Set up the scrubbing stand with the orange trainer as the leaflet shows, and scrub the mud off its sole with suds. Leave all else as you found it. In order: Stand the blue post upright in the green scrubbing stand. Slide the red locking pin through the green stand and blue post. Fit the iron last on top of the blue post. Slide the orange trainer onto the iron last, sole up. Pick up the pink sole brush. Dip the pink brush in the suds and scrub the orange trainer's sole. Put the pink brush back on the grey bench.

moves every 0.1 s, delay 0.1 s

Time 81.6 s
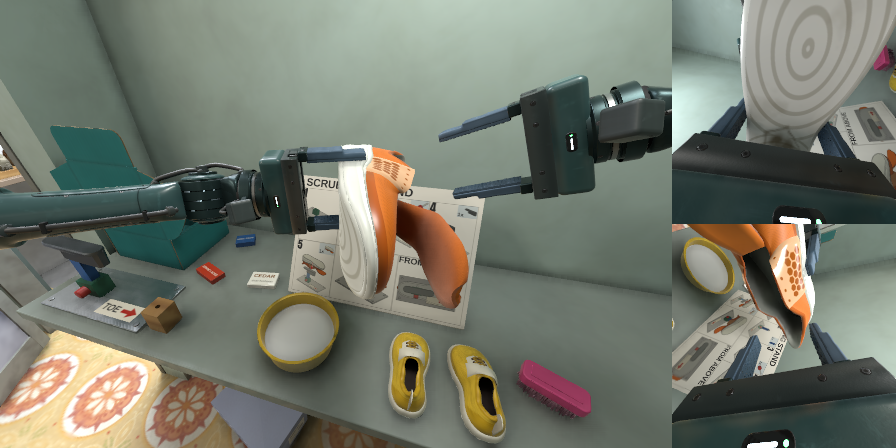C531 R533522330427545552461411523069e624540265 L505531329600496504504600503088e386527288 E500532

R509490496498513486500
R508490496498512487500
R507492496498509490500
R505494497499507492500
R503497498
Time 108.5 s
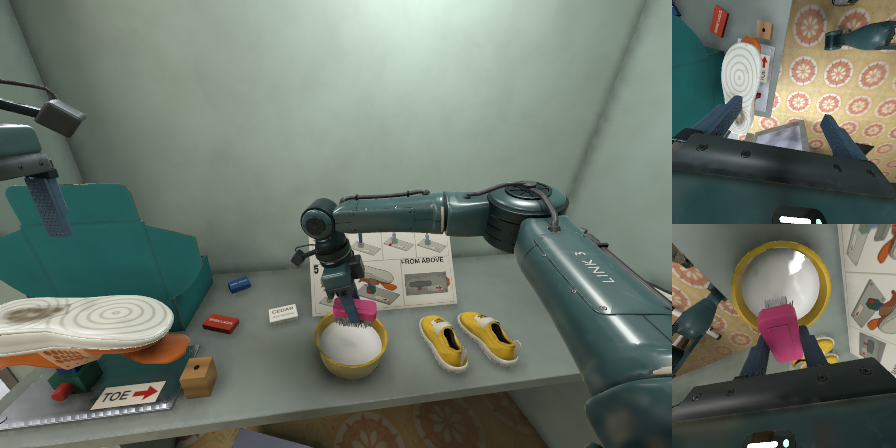C523 R506587349531595496514500599041e559527328 L408531304492600500512501401110e389492234 E477523

R498452486501513505500
R498453486501513505500e508475490
R499457487501512504500e507471488
R499468490501509503500e505478490
R499479493500506502500
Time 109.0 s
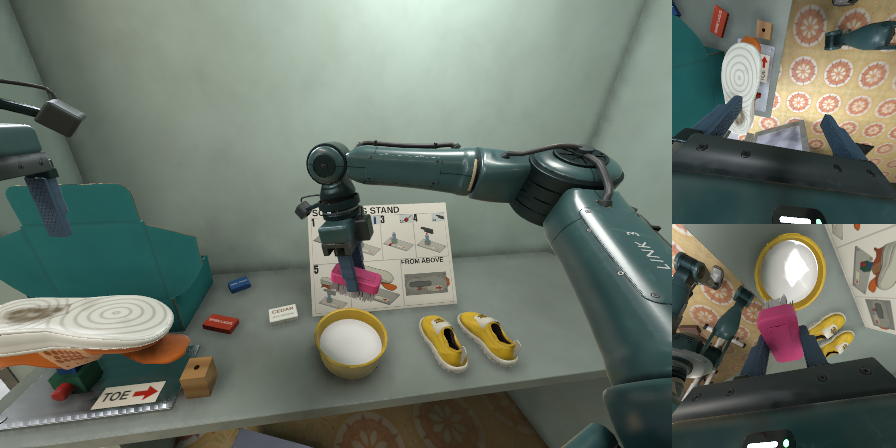C523 R505563342522597492535500594041e564515323 L408531304492600500512501401110e389492234 E477523

R500490497
hold
R500500500500501500500
hold
R500500500500500500500
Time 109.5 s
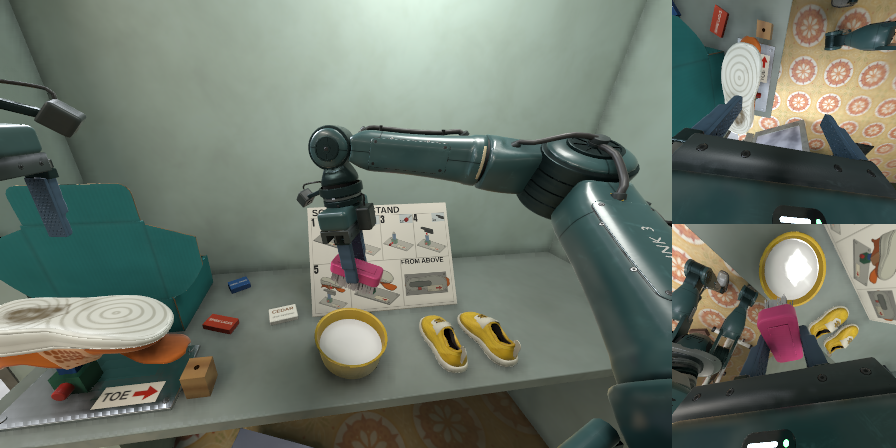C523 R505559341520598491539501592041e565512322 L408531304492600500512501401110e389492234 E477523

hold
B503503506
B509509517
B516517530
B522523542
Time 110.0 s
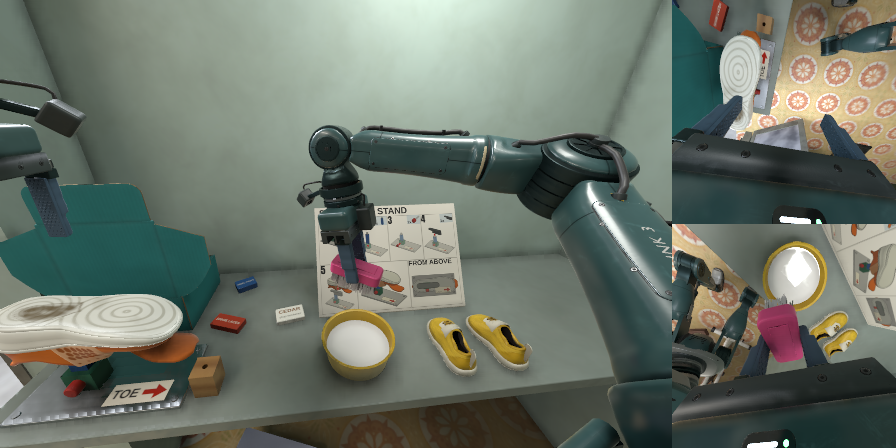C523 R505559341520598491538501592041e567512321 L408530304492600500512501401110e390492235 E477523

B527529552
B530532559
B532536564
R499500500 B533538567
B534538569
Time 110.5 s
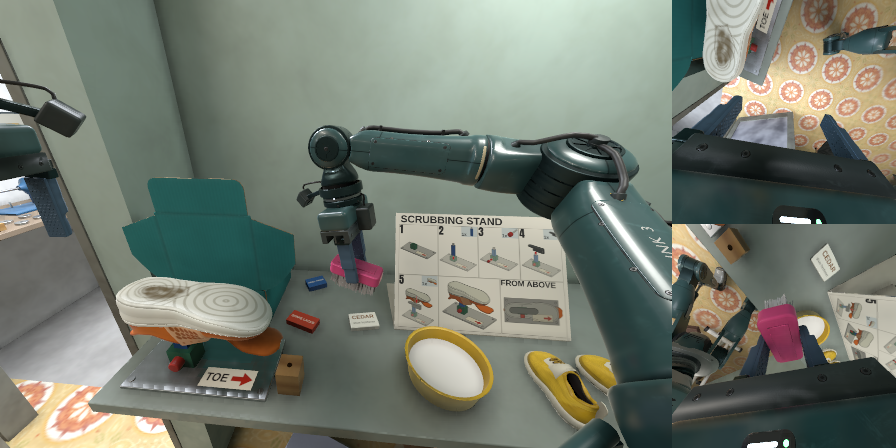C523 R505560341520598491538501592041e570512319 L408531304492600500512501401110e392492236 E477523

B534537568
B531534562
B528531555
B524526547
B519520537
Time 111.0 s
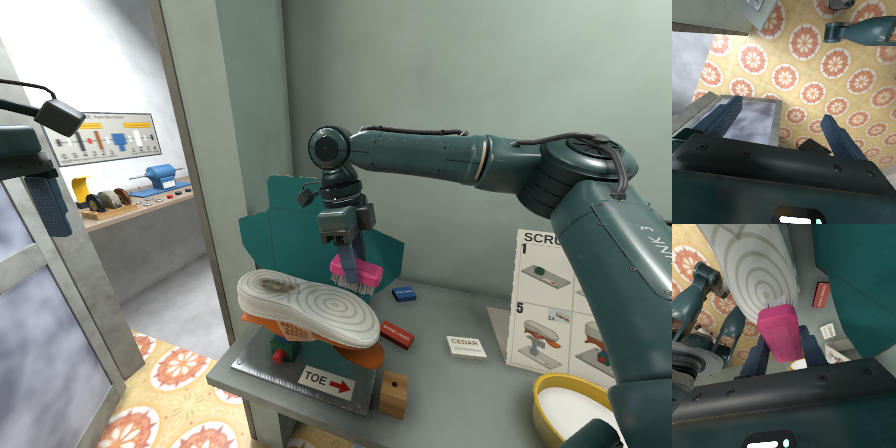C523 R505560341520597491538501592041e569512320 L408531304492600500512501401110e391492235 E477523

B512513525
B506506512
hold
hold
hold
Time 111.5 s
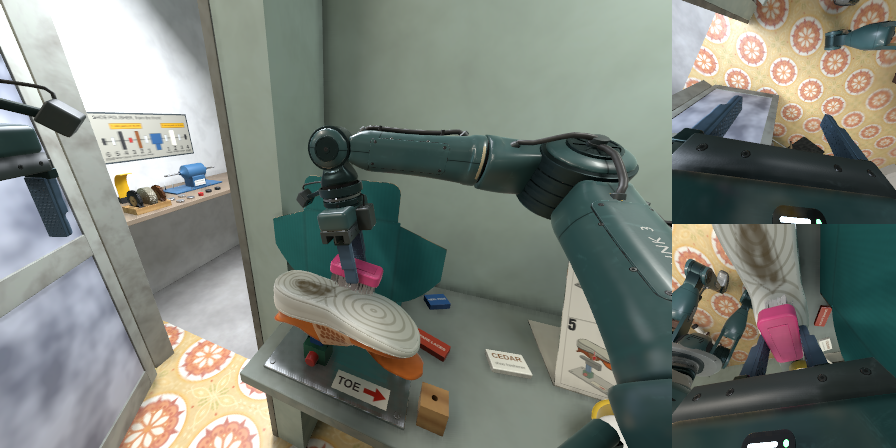C523 R505560341520598491538500592041e565512322 L408531304492600500512501401110e389492234 E477523

hold
R489500502
R478500504
R466500507
R460500508
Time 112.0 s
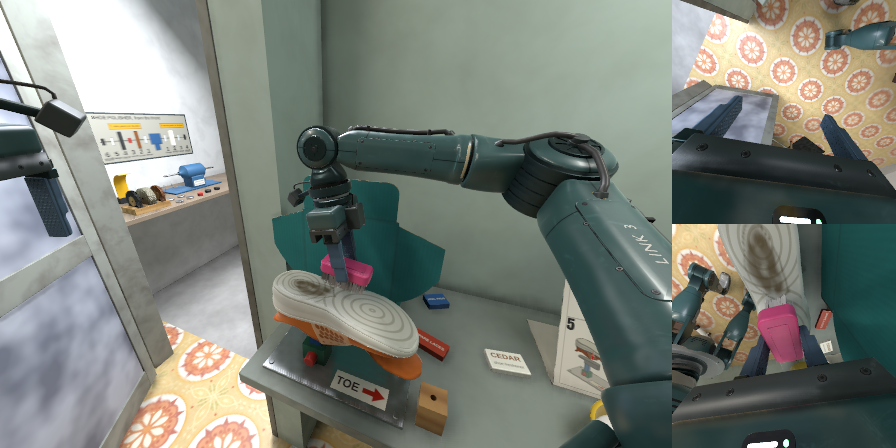C523 R499559342520598491539501592041e561512323 L408531304492600500512501401110e389492234 E477523

R464500507
R475500505
R488500502
R496500501
hold
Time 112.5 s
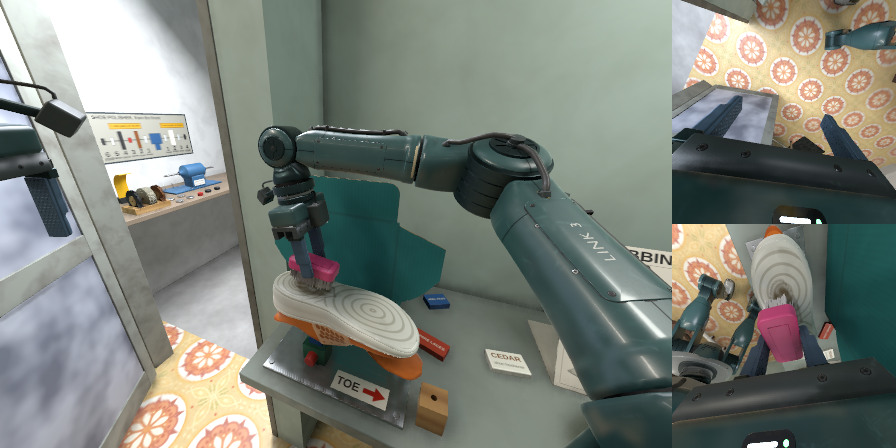C523 R485560344520598491538500592041e545512324 L408531304492600500512501401110e389492234 E477523

hold
hold
hold
hold
R501499500
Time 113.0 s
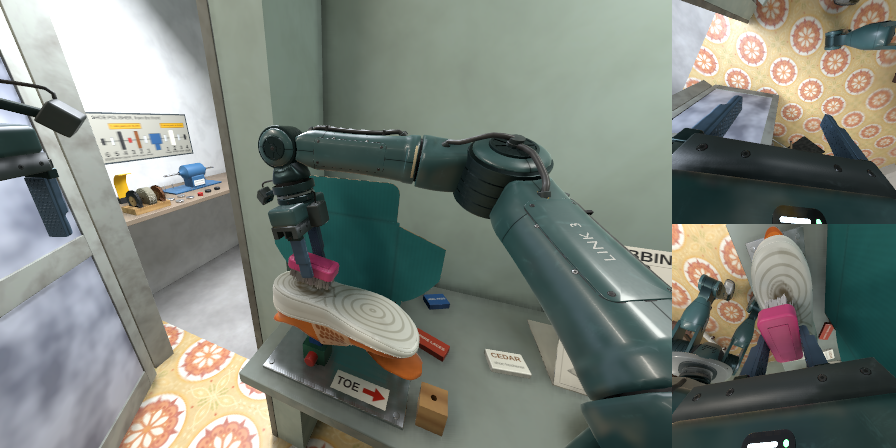C523 R485560344520598491538500592041e545513324 L408531304492600500512501401110e389492234 E477523

hold
hold
hold
R500503500
R500509501501500501500
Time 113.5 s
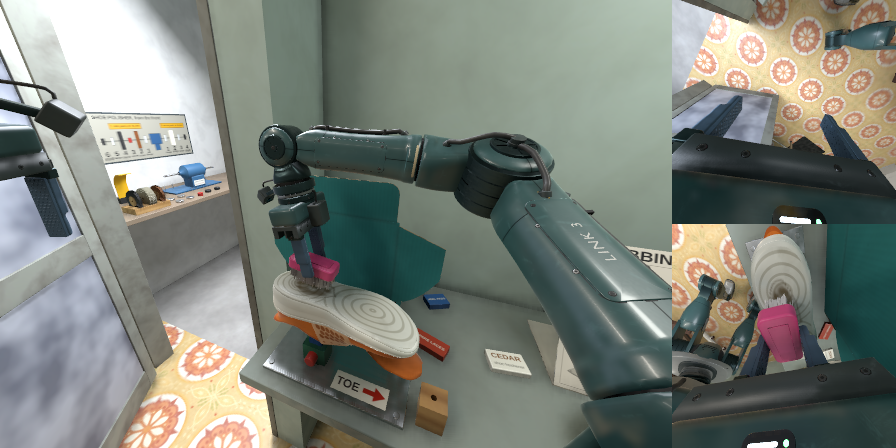C523 R486559344520598491538500592041e546512324 L408531304492600500512501401110e389492234 E477523

R500513501502500501500
R500513501502500501500
R505511498
R514509492
R517506489
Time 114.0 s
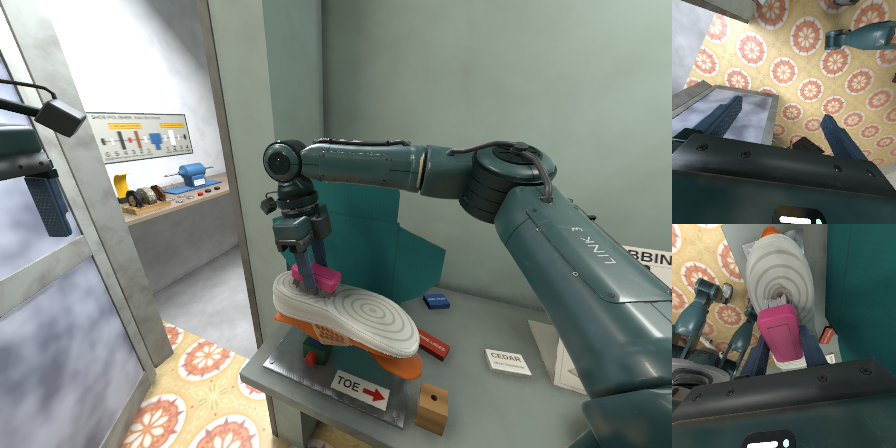C523 R487565344519598494538499592041e548515325 L408531304492600500512501401110e389492234 E477523

R513503490
R502502496
R490501502
R481500508
R476498512
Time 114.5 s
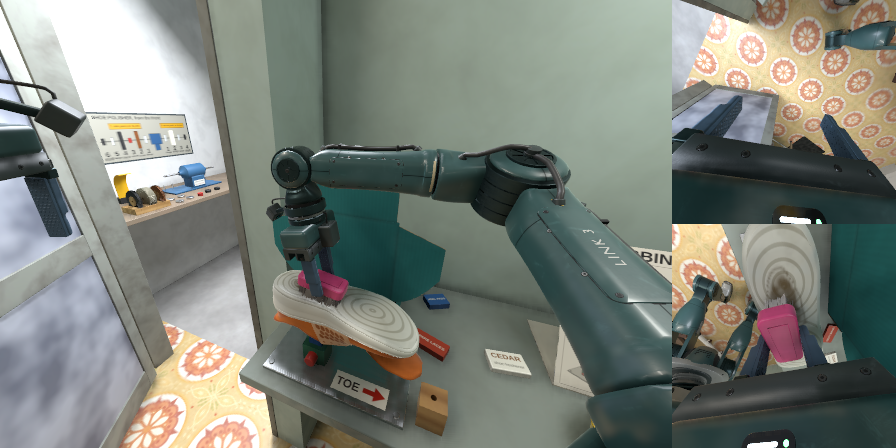C523 R488567342519598493538499592041e552516326 L408531304492600500512501401110e389492234 E477523

R476498513
R479499512
R488500510
R498501506
R510503502
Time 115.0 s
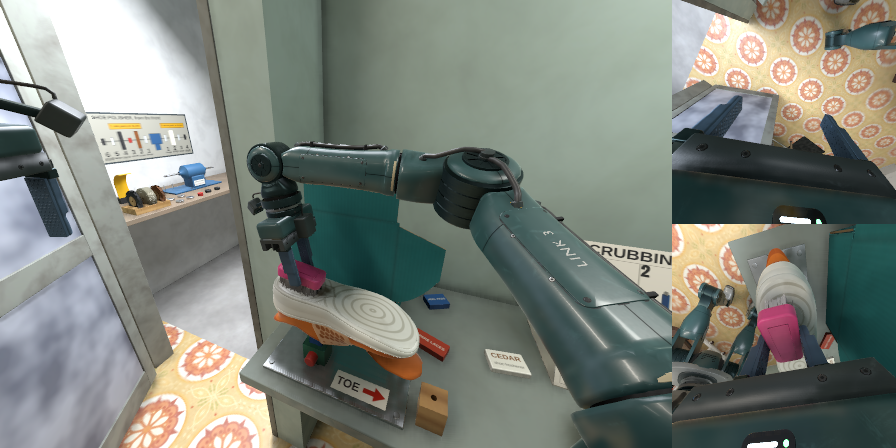C523 R479566348519598493538499592041e540517326 L408531304492600500512501401110e389492234 E477523

R521505498
R527506494
R529506491
R524507492
R517506493
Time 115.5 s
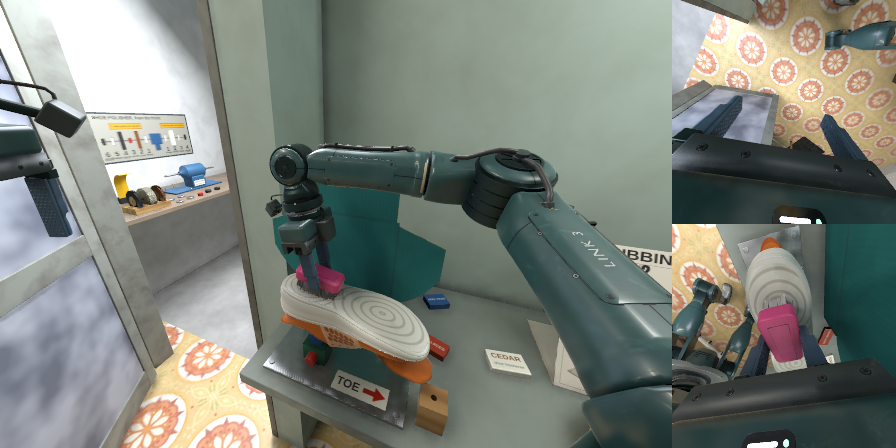C523 R489567345519598494538499592041e550517326 L408531304492600500512501401110e389492234 E477523

R505504496
R493502500
R481500503
R472498506
R472498506
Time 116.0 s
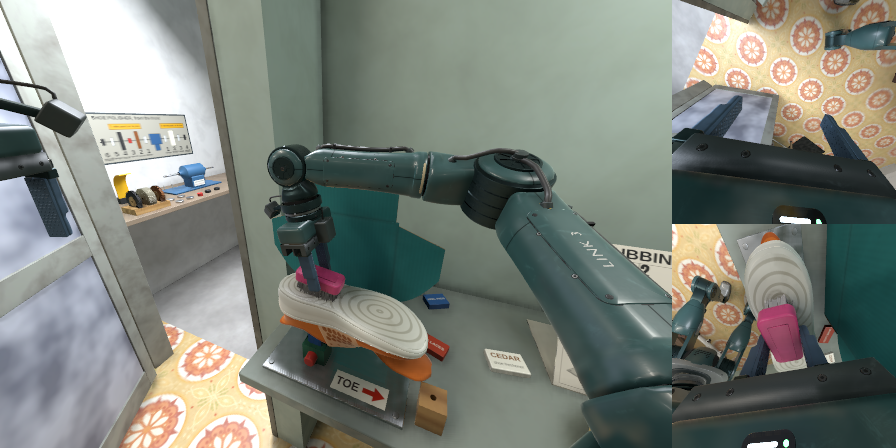C523 R487567345520598493538499592041e549517326 L408530304492600500512501401110e389492234 E477523

R476498505
R485499502
R496501499
R508503496
R519504492
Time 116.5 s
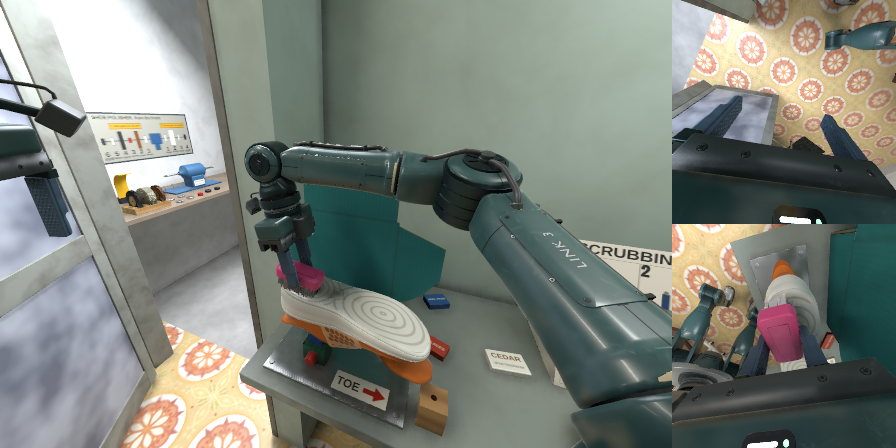C523 R479566346519598494538498592041e540517326 L408531304492600500512501401110e389492234 E477523

R526506491
R528506492
R525506495
R518505498
R507503503
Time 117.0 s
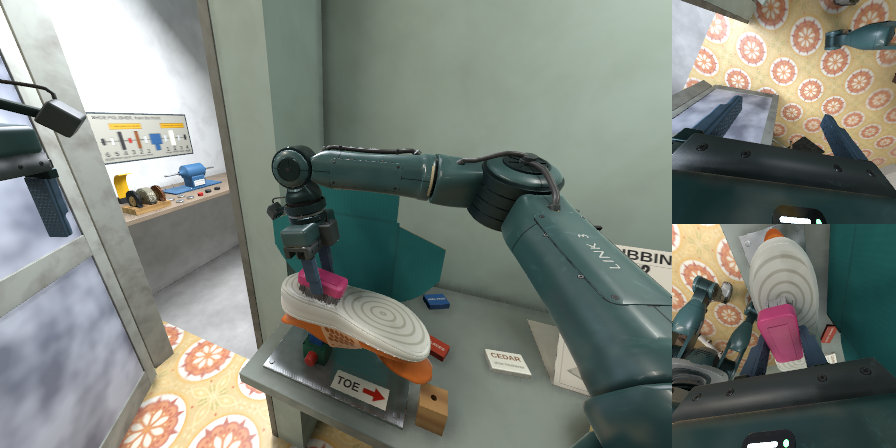C523 R490567343519598494538499592041e552518327 L408531304492600500512501401110e389492234 E477523

R496501508
R485499512501500500500
R477498514
R475497513
R478498510
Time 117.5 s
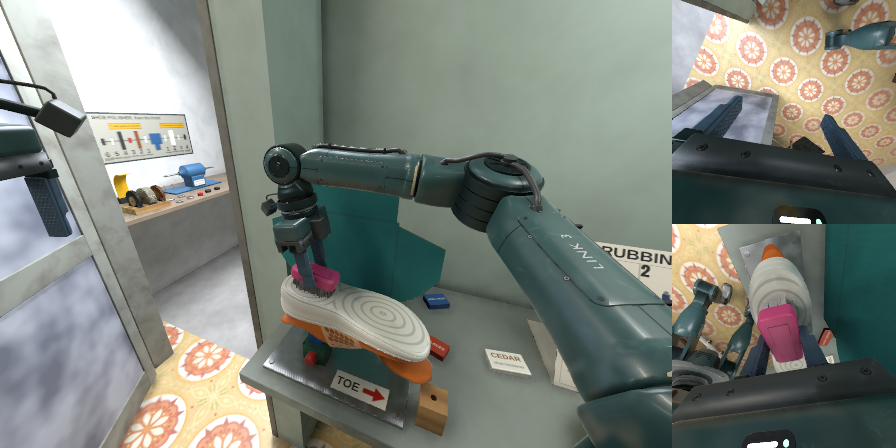C523 R485566347519598493538499592041e547518327 L408530304492600500512501401110e389492234 E477523

R486499505
R496501500
R507502494
R517504489
R518505489
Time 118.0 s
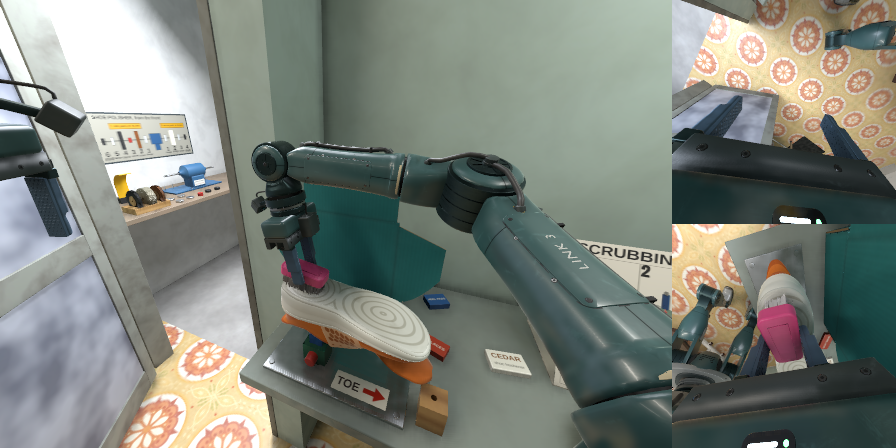C523 R482566347519598494538498592041e541519327 L408531304492600500512501401110e389492234 E477523

R511504494
hold
hold
hold
R502493499
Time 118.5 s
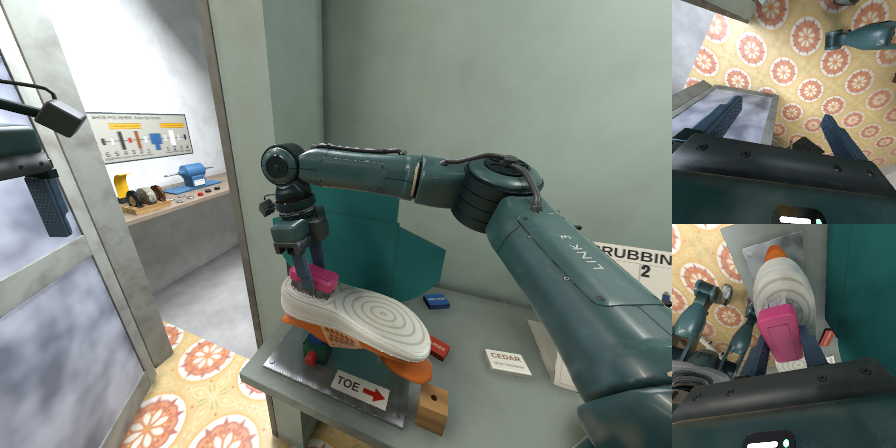C523 R485566345519598494538498592041e547519327 L408531304492600500512501401110e389492234 E477523

R503485497e503487495
R504479495e504480492
R505481491e505483493
R506488484e509491496
R507495477e512495497
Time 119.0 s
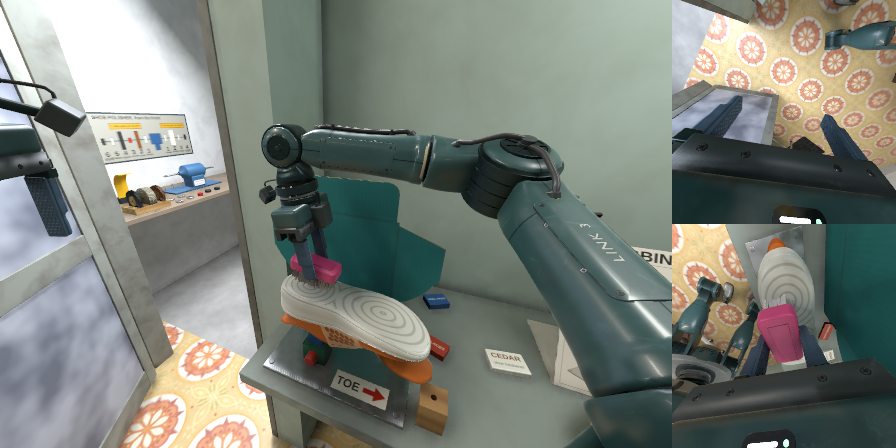C523 R487559342519598494538498592041e548513325 L408530304492600500512501401110e389492234 E477523

R507498476e511496498
R505499480e509497498
R503500489
hold
hold
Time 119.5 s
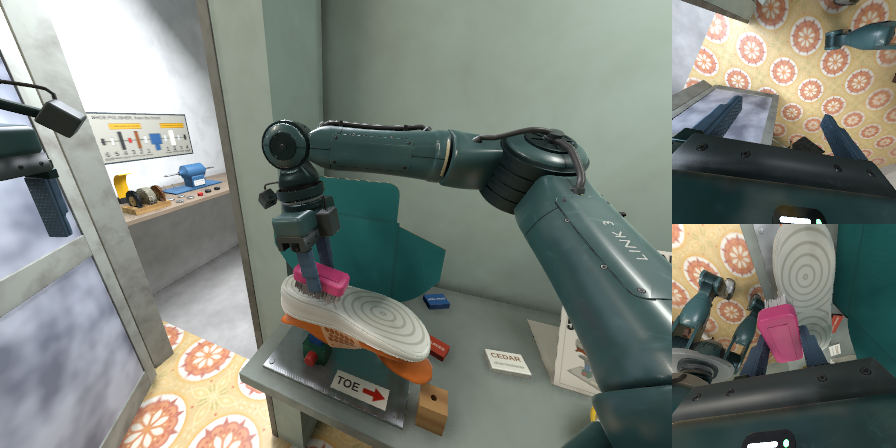C523 R490558333519598494538498592041e553511323 L408531304492600500512501401110e389492234 E477523

hold
B499499498
B499496494
B498493489
B497489482
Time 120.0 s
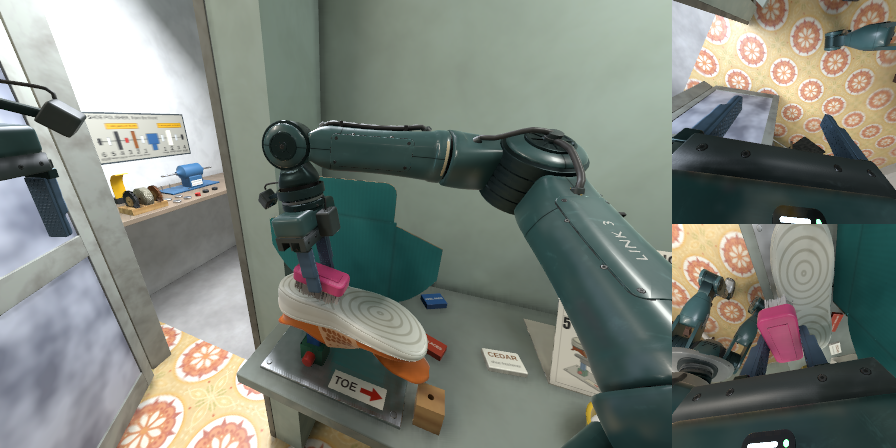C523 R490558333519598494538498592041e553511324 L408531304492600500512501401110e389492234 E477523

B496486476
B495482470
B494479464
B493476459
B492473455
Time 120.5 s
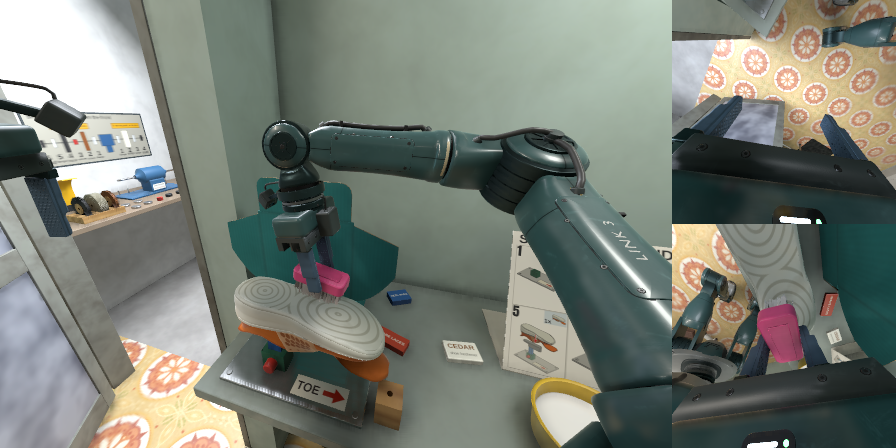C523 R490558333519598494539498592041e551511324 L408531304492600500512501401110e388492232 E477523

B491471450
B490468446
B489466442
B488464439
B487463436
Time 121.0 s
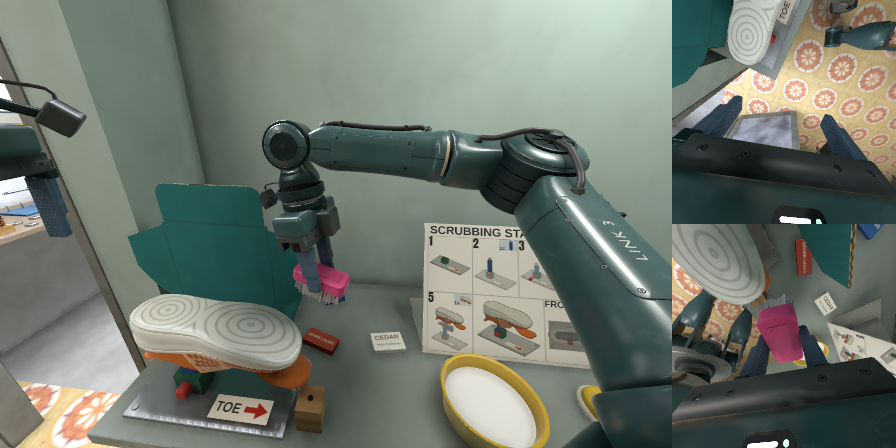C523 R490558333519598494539499592041e549511324 L408531304492600500512501401110e387492231 E477523

B487462434
B487461434
B487460432
B487461433
B487461432
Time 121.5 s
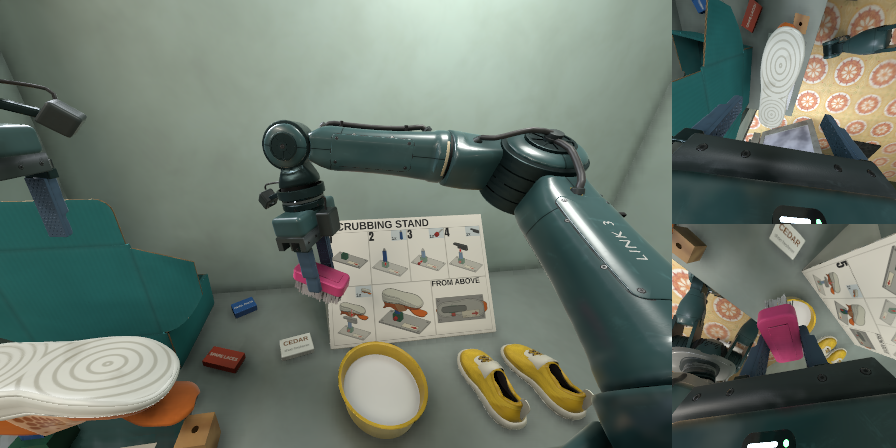C523 R490558333519598494539499592041e548511324 L408531304492600500512501401110e387492231 E477523

B488462434
B488462435
B488463437
B488465440
B489467444
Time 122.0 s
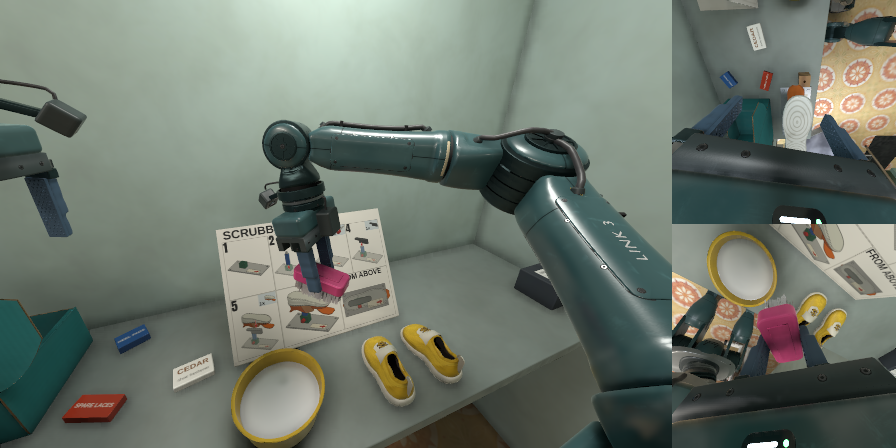C523 R490558333519598494539499592041e549511324 L408531304492600500512501401110e387492231 E477523

B490469447
B492471451
B493474456
B493477461
B494481466
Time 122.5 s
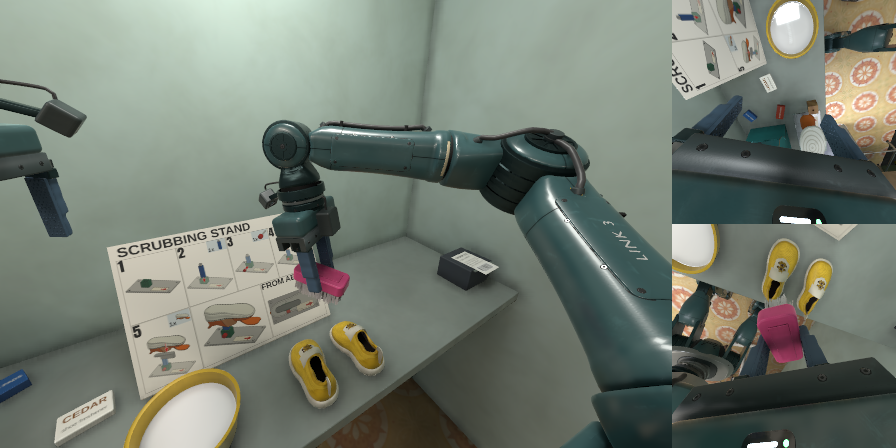C523 R490558333519598494539499592041e550511324 L408531304492600500512501401110e388492232 E477523

B495484472
B496487478
B497490484
B499494491
hold
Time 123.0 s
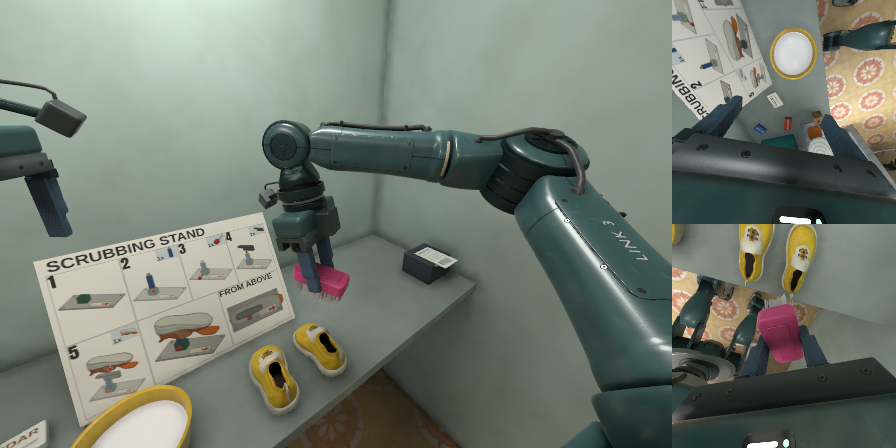C523 R489558333519598494539499592041e552511324 L408530304492600500512501401110e389492234 E477523

hold
hold
hold
hold
hold
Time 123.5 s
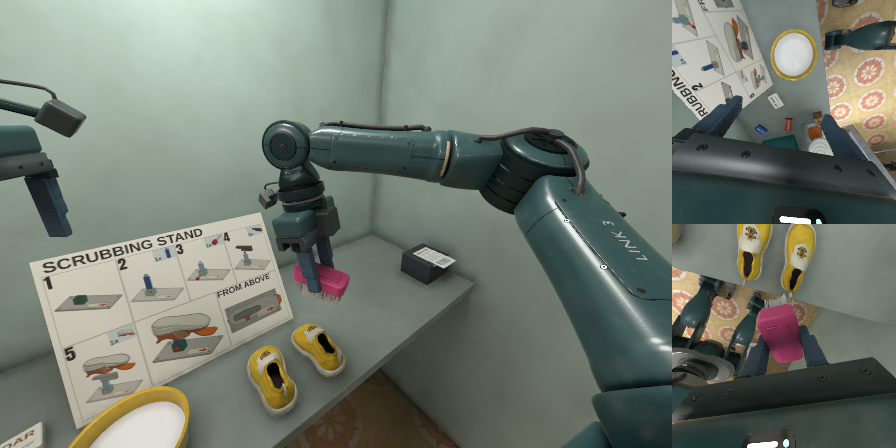C523 R490558333519598494538498592041e553511323 L408531304492600500512501401110e389492234 E477523

R500500501
R504500509500498499500
R508500519500495499500e502497498
R513500531499493498500e502495497
R517499541500490498500e501499500
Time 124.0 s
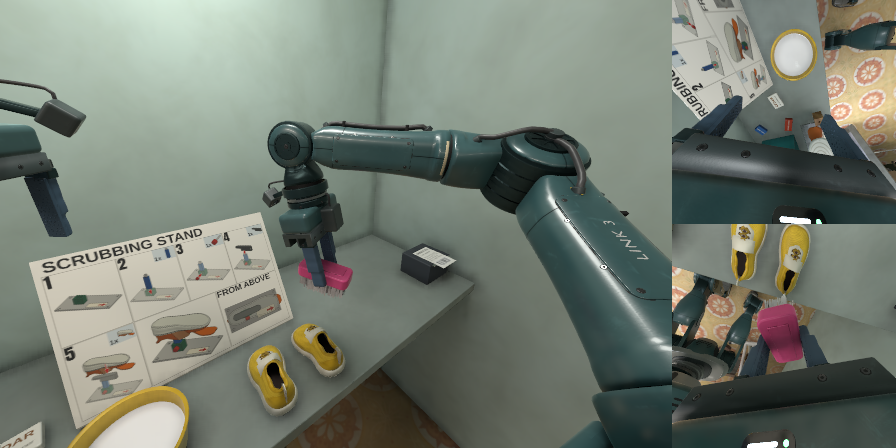C523 R492558339520598494534498594041e554511323 L408530304492600500512501401110e389492234 E477523

R519500545500489498500e499499500
R519501543500490497500e496498499
R515503535500491498500e495500500
R511508526500492498500
R508518518500492498500
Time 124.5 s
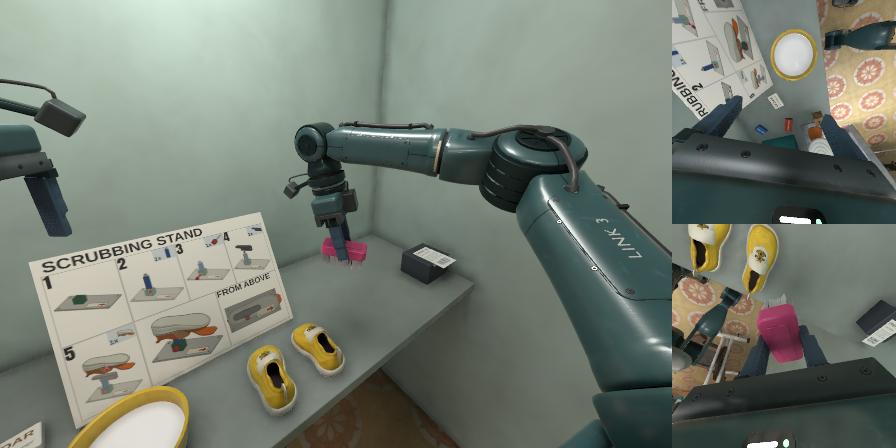C523 R501559359524597497517499599041e553510323 L408530304492600500512501401110e389492234 E477523

R505528513500492498500
R505539512500491498500
R506547513500489498500e499518508
R506551514500488498500
R506551514500488497500
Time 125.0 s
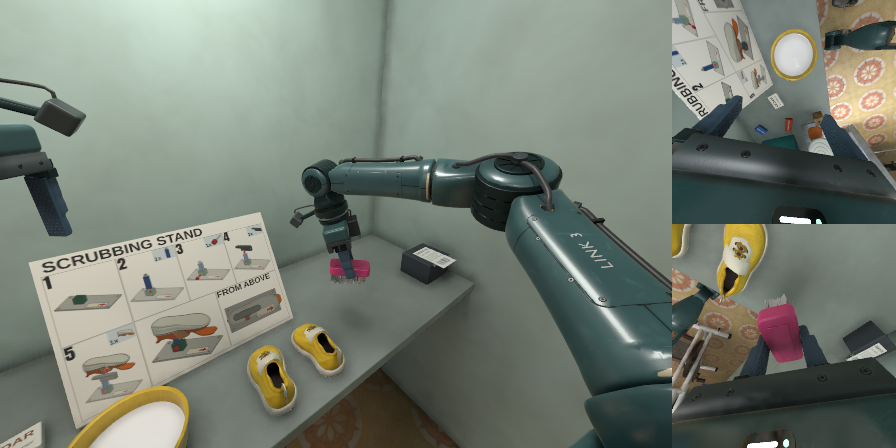C523 R504578367529596501500499600041e552518326 L408530304492600500512501401110e389492234 E477523

R506551513500488497500
R505550513500489498500
R504544511500491498500
R503538509500493499500
R502532505500495499500
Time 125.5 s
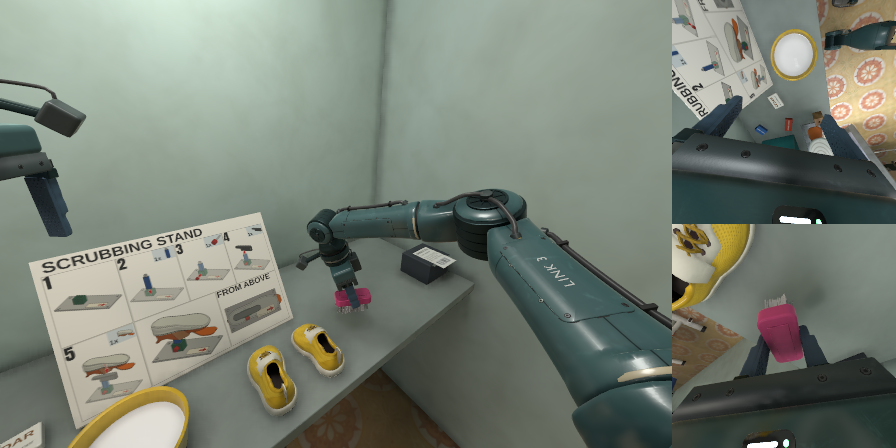C523 R507603373533594506481500598041e550531330 L408530304492600500512501401110e389492234 E477523

R501527502
R500520500
R500513500
hold
hold
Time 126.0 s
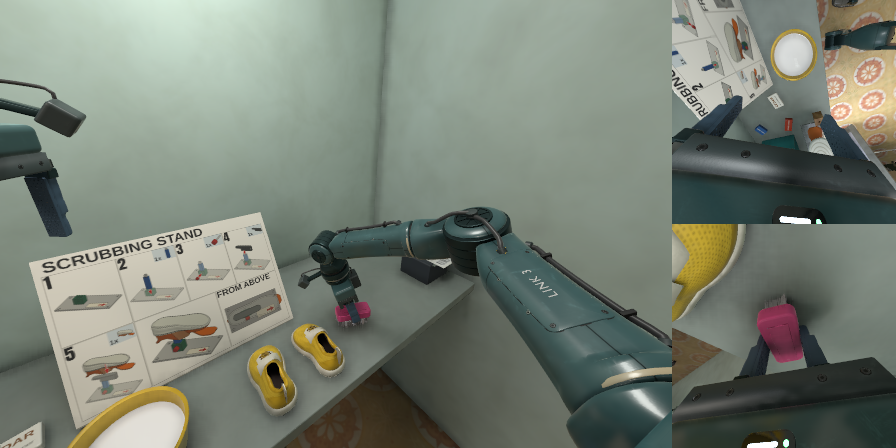C523 R507614375533594508478500597041e548538331 L408530304492600500512501401110e389492234 E477523

hold
R500501500499500500524
hold
R500501500
hold
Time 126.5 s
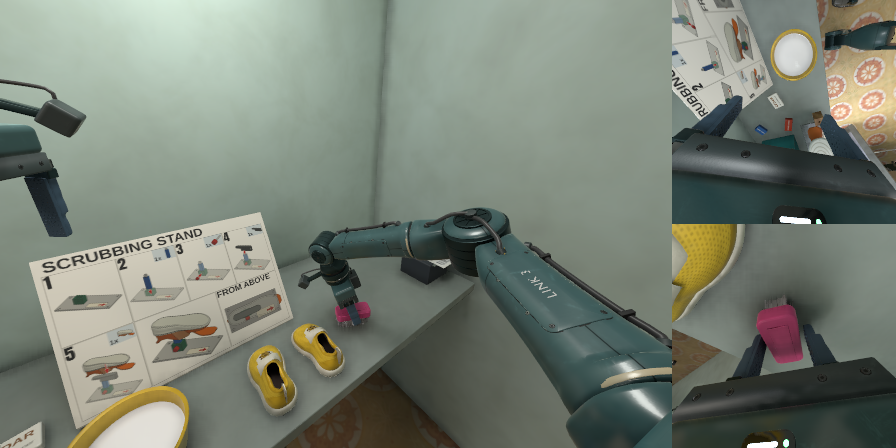C523 R507614375533594507478501597058e548538331 L408531304492600500512501401110e389492234 E477523

hold
hold
hold
hold
hold
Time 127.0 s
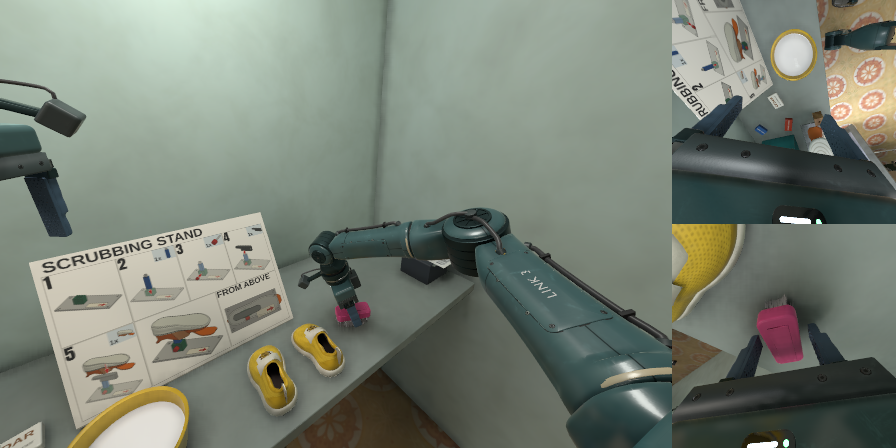C523 R507614375533594507478501597065e548538331 L408530304492600500512501401110e389492234 E477523

hold
R499500500
hold
hold
hold
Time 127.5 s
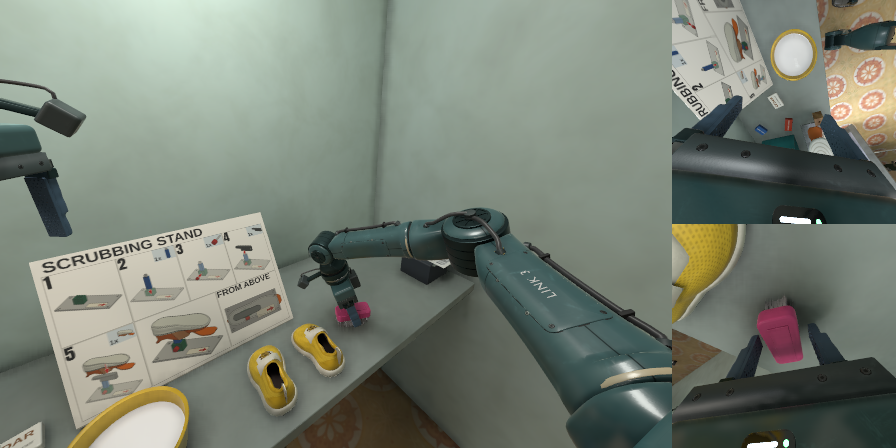C523 R507614375533594507478501597065e548538331 L408530304492600500512501401110e389492234 E477523

R497492499
R494483499
R492476498e498486498
R492473498e497485498
R493467499e498482497
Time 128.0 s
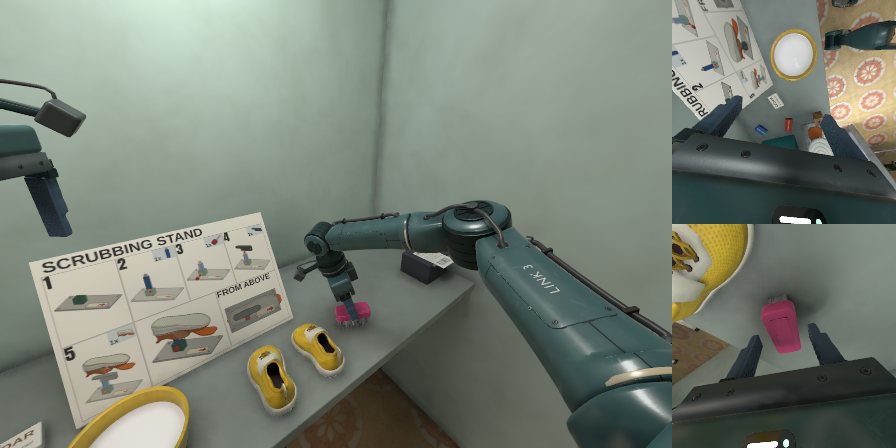C523 R505607374533594507478500597065e547535331 L408530304492600500512501401110e389492234 E477523

R496463500
R499460500500500500500
R500460500
R500467500
R500478500
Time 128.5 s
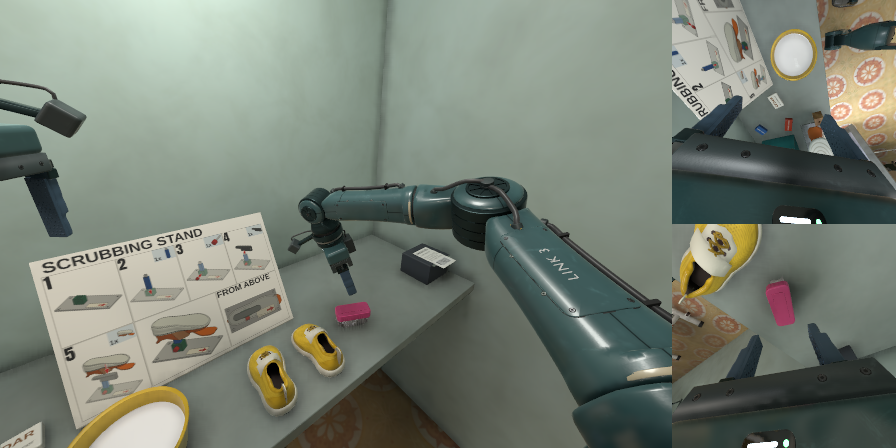C523 R503587374533594507477500597065e547526329 L408531304492600500512501401110e389492234 E477523

R500490500
hold
hold
hold
hold
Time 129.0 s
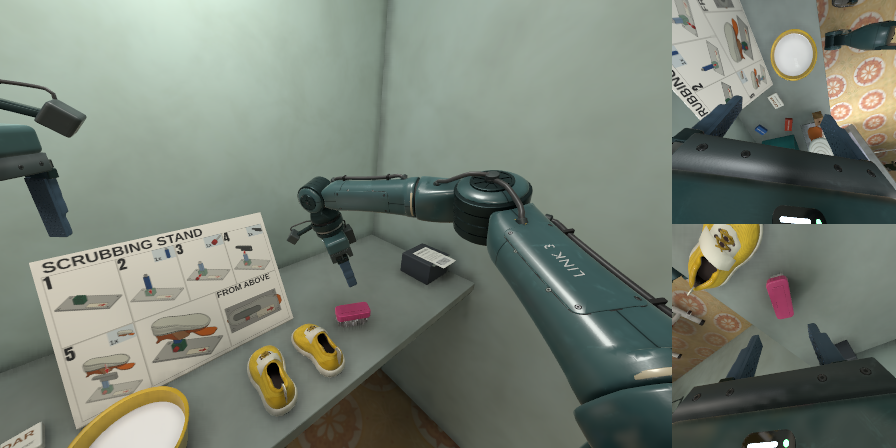C523 R503583374533594507478501597065e548524328 L408531304492600500512501401110e389492234 E477523

hold
hold
hold
hold
hold
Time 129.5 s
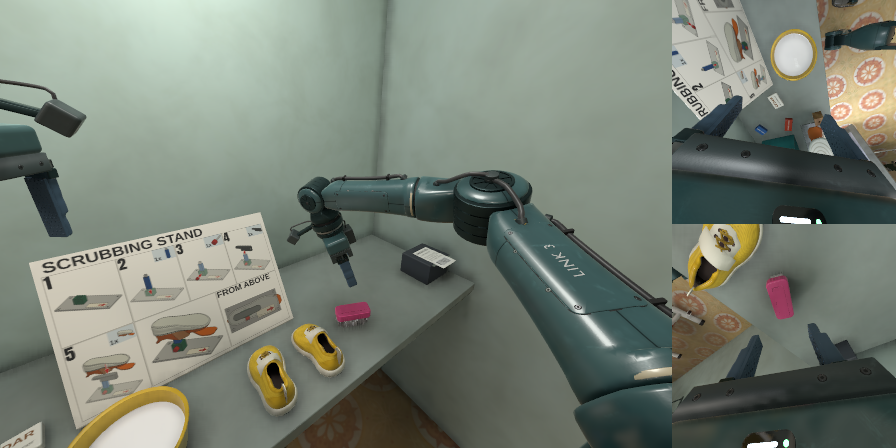C523 R503583374533594507478501597065e548524328 L408531304492600500512501401110e389492234 E477523

hold
hold
hold
hold
hold
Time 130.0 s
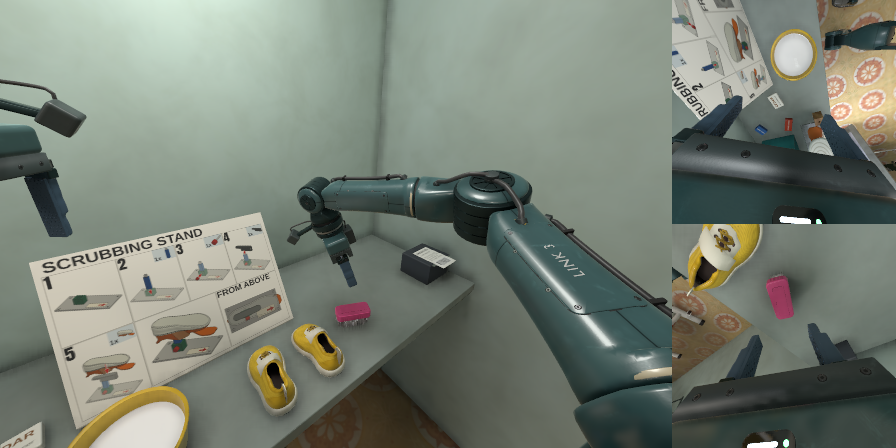C523 R503583374533594507478501597065e548524328 L408531304492600500512501401110e389492234 E477523

hold
hold
hold
hold
hold
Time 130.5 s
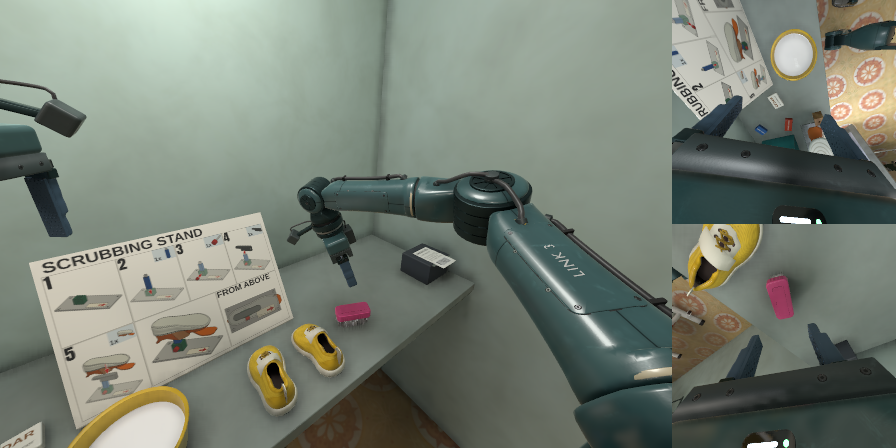C523 R503583374533594507478501597065e548524328 L408531304492600500512501401110e389492234 E477523

done
